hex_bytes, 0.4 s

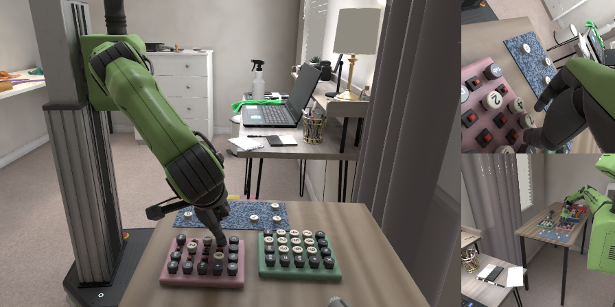R -19 388 544, 34 94 9, -20 -2 98, 16, tips 15 24 125, 15 67 125, 7 44 68, -10 41 60. Base. Camera 434, 0 37 93, 100 -1 0

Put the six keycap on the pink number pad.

67291681B8199C1B12D508008008008018118008007F4822801801833800800800
